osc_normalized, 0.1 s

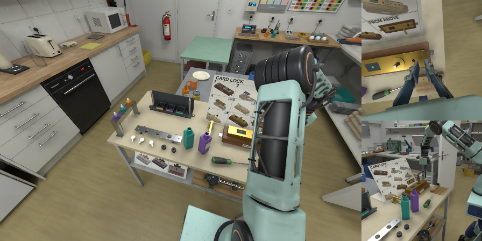R 546 -200 111, 0 0 -100, 9 -100 0, 18. Base. Camera -4 159 681, 65 20 -73, 30 -95 0

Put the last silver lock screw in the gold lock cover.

[-0.071, 0.037, -0.001, 0.001, -0.002, 0.316, 0.73, 0.000, 0.000, 0.000]
